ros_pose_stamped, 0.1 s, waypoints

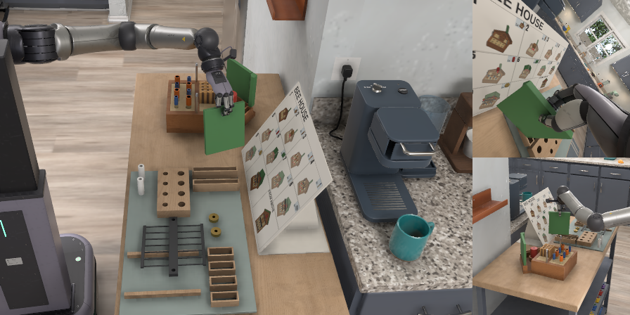R -98 -658 1030, -10 -1 -99, -96 -24 10, 7, tips 13 29 104, 20 49 105, 6 48 105, -8 36 46. Base. Camera -1289 -403 1897, 74 -19 -65, -19 -98 6
pose: {position: {x: -0.0980, y: -0.6577, z: 1.0298}, orientation: {x: 0.788, y: -0.614, z: -0.037, w: 0.036}}
gripper: {position: 0.0073}
thumb: {thumb_x: 0.0129, thumb_y: 0.0287, thumb_z: 0.1044}
index: {index_x: 0.0202, index_y: 0.0488, index_z: 0.1047}
middle: {middle_x: 0.0056, middle_y: 0.0483, middle_z: 0.1052}
ring: {ring_x: -0.0083, ring_y: 0.0360, ring_z: 0.0464}
base: {forward: 0.0000, left: 0.0000, turn_left: 0.000}

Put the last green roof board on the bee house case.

pose: {position: {x: -0.0158, y: -0.6855, z: 1.0302}, orientation: {x: 0.846, y: -0.528, z: -0.049, w: 0.060}}
gripper: {position: 0.0000}
thumb: {thumb_x: 0.0139, thumb_y: 0.0428, thumb_z: 0.0996}
index: {index_x: 0.0190, index_y: 0.0430, index_z: 0.1023}
middle: {middle_x: 0.0049, middle_y: 0.0406, middle_z: 0.1014}
ring: {ring_x: -0.0083, ring_y: 0.0356, ring_z: 0.0468}
base: {forward: 0.0000, left: -0.0007, turn_left: 0.001}
